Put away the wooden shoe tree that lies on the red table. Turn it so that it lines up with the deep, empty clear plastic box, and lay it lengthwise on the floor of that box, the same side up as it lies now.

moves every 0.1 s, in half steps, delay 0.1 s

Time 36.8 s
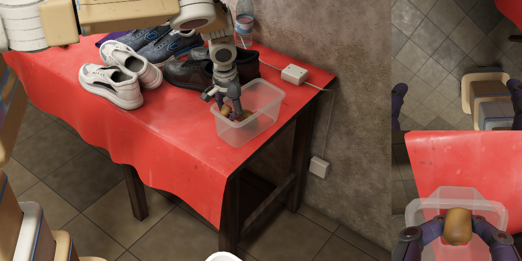C542 R513717501508599507434500575000t500493646i500508647e491608458 L274664557500600500600500507126t500575646i500426647e269604495

R502498501496500505500t500505498i500492497
R506494502492500507500t500511495i500484492
R510492507491500508500
R513494510494498508500t500503499i500494498
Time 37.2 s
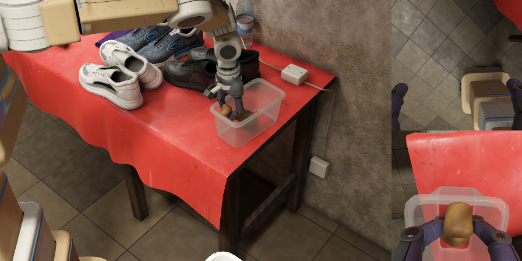C542 R514717501504600503434500575000t500495645i500507646e489610462 L274664557500600500600500507126t500575646i500426647e269604495

R515496514496496505500t500499500i500499500e474534541
R518498516498496503500t500500499i500498499
R521500516499492502500t500505497i500492496
R523500520500486497500t500510495i500485492
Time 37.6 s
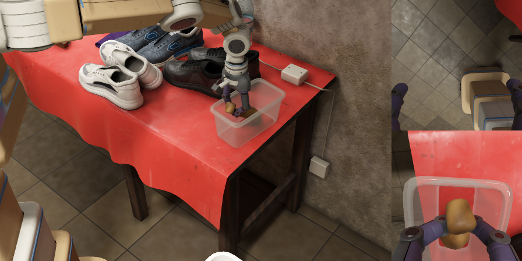C542 R518717505499600500432499573000t500495645i500505646e484615469 L274664557500600500600500507126t500575646i500426647e269604495

R523502520502478494500t500505498i500493497
R518504519503470492500
R513506510505464494500
R504506501504462495500t500505498i500492496
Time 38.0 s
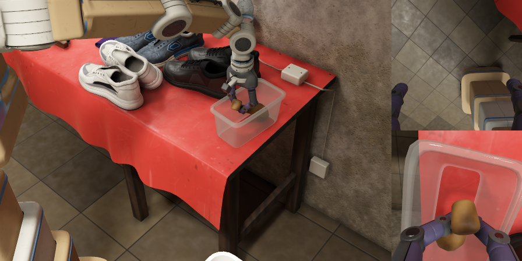C542 R523719509502600501420501560000t500496645i500504646e477623476 L274664557500600500600500507126t500575646i500426647e269604495

R498508496500462497500
R492510491498462499500
R486514489497462500500e493516500
R484516488499464502500
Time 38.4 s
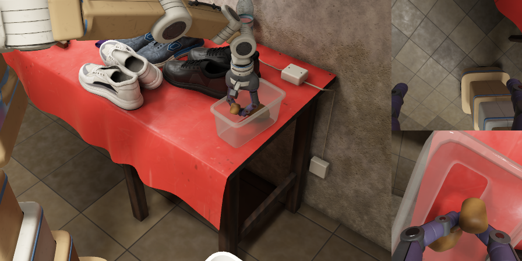C542 R523721509503600502407502537000t500495645i500506646e477624476 L274664557500600500600500507126t500575646i500426647e269604495

R484524488500468500500
R484528488501474498500e494520495
R486530489502482497500e490526497
R487528490502488497500e491524495
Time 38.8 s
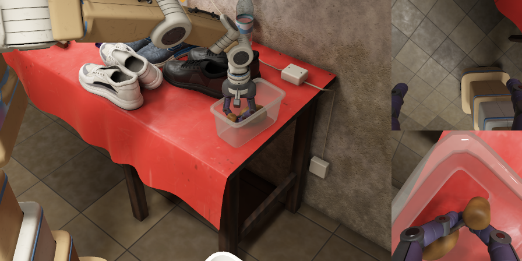C542 R520728507503600502401502516000t500495645i500507646e477627474 L274664557500600500600500507126t500575646i500426647e269604495

R492524491502494494500t500507497i500489495
R493518492504496495500i500488495
R493512492502498497500
Rt500508496i500487494
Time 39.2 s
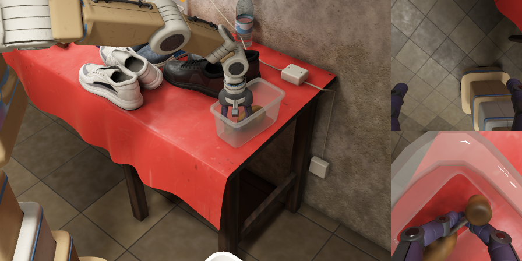C542 R519734506505600504401505511000t500495646i500507647e476630473 L274664557500600500600500507126t500575646i500426647e269604495

hold
R497494498i500486493
Rt500509496
Ri500485493
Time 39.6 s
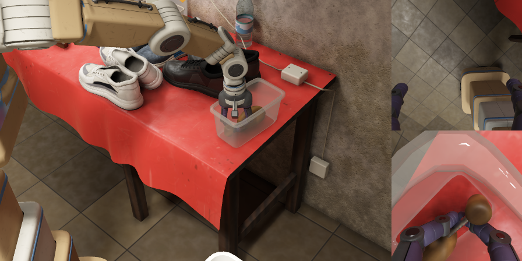C542 R519734506506600504401505511000t500495645i500507647e476630473 L274664557500600500600500507126t500575646i500426647e269604495

Rt500507497i500488494
R497496498t500499499i500496497
R497496500500496500500t500491500i500506499
R497494500500492500500t500489500i500510500
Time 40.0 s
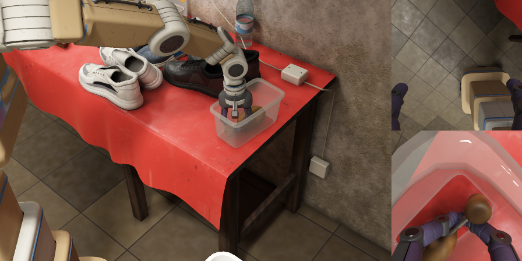C542 R519734506506600504401505511000t500493645i500507646e476631473 L274664557500600500600500507126t500575646i500426647e269604495

R496494499500492500500t500491501
R497494498
hold
hold
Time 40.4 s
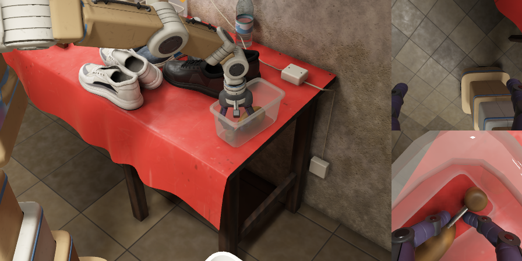C542 R519734507505600504400505507017t500483646i500516646e475632473 L274664557500600500600500507126t500575646i500426647e269604495

R496490495
R496480495499500502500
R497468498498500503500
R497460498496500505500
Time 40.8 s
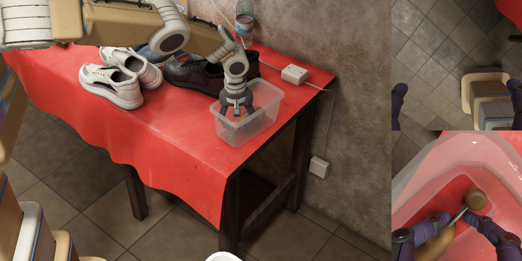C542 R519732507504600503400504507017t500483646i500517646e476630473 L274664557500600500600500507126t500575646i500426647e269604495

R497452498496500505500
R497446498496500505500
R498438496496500505500e511464506
R496432495e513460500
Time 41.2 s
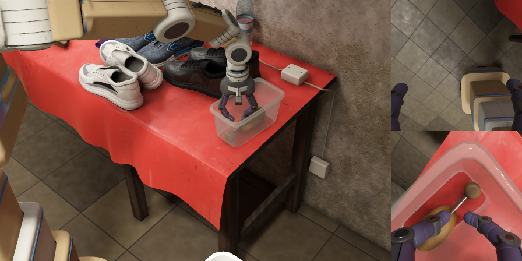C542 R519723507501600501400501507017t500483646i500517646e479623474 L274664557500600500600500507126t500575646i500426647e269604495

R495426496e518454493
R495422496e520448487
R495436494
R495464494
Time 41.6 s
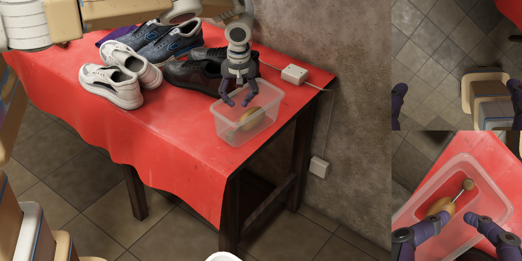C542 R519709507500600501400500507017t500483646i500517646e484612471 L274664557500600500600500507126t500575646i500426647e269604495

hold
hold
hold
hold
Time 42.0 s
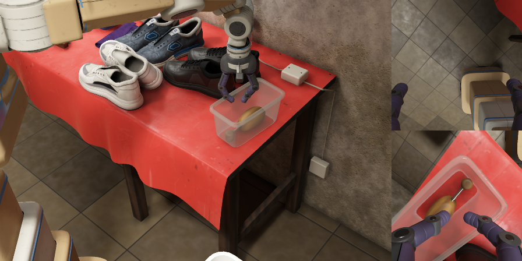C542 R519706507500600500400500507017t500483646i500517646e485609470 L274664557500600500600500507126t500575646i500426647e269604495

R497496498
R497496500
R499494502
R498494499
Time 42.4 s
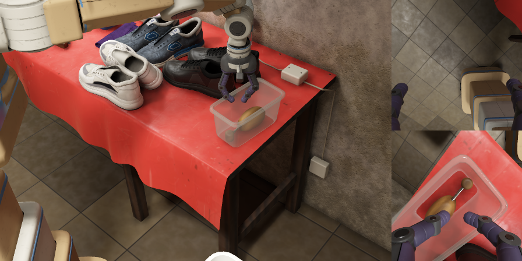C542 R519706507500600500400500507017t500483646i500517646e485610470 L274664557500600500600500507126t500575646i500426647e269604495

hold
hold
R486468489t500488500i500512500
R472442481t500478500i500521500
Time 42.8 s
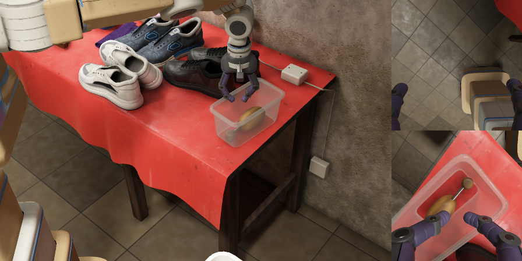C542 R519706507500600500400500507018t500483646i500517646e484610470 L274664557500600500600500507126t500575646i500426647e269604495

R457436467i500519500
R448446460
R440460457
R437474457
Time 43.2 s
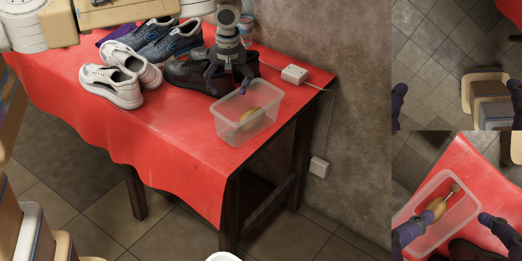C542 R510694501501600501400501507059t500462646i500537647e492602456 L274664557500600500600500507126t500575646i500426647e269604495

R439482458
R445484460
R465490473
R484494488
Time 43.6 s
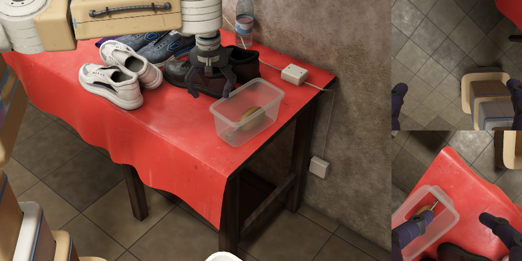C542 R499691493501600501400501507060t500461646i500538646e495603443 L274664557500600500600500507126t500575646i500426647e269604495

hold
hold
hold
hold
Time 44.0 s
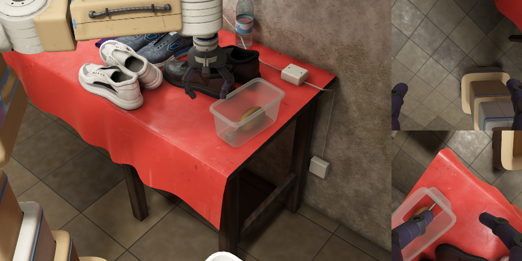C542 R498691493500600500400500507060t500461646i500538646e495603443 L274664557500600500600500507126t500575646i500426647e269604495

hold
hold
hold
hold
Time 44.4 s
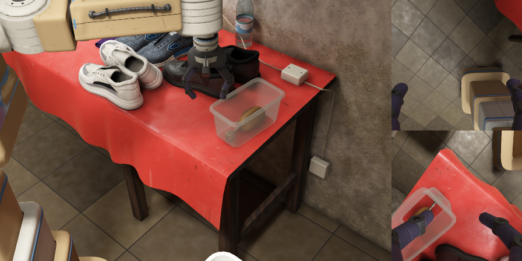C542 R498691493500600500400500507060t500461646i500538646e495603443 L274664557500600500600500507126t500575646i500426647e269604495

hold
hold
hold
hold
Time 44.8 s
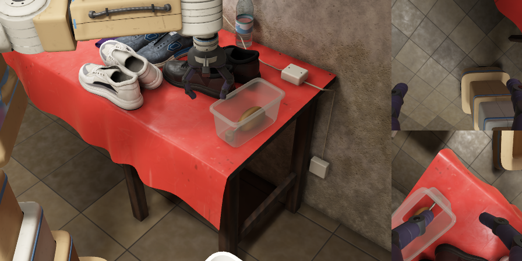C542 R498691493500600500400500507060t500461646i500538646e495603443 L274664557500600500600500507126t500575646i500426647e269604495

hold
hold
hold
hold
